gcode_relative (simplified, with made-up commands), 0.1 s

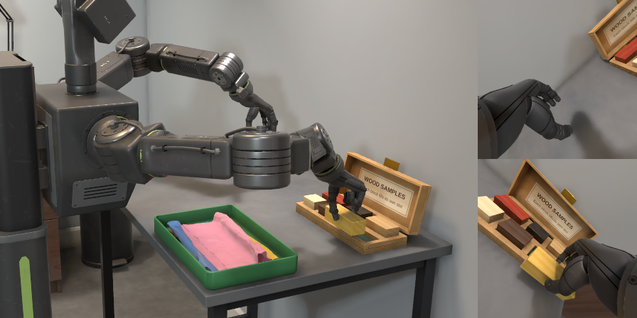R 536 -292 875, 4 0 -100, 100 -3 4, 19, tips 13 17 104, 13 61 105, 5 37 53, -9 36 47, -18 35 42. L 562 121 953, 0 0 -100, -100 5 0, 47, tips 13 -10 104, 18 -69 105, 3 -69 105, -11 -69 102, -24 -71 92. Base. Camera -332 -1399 1412, 46 84 -29, 88 -47 2

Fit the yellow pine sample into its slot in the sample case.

T1 G91 G1 X7.1 Y1.4 Z-4.1 A0.1 B-0.1 C-0.2 S3.6
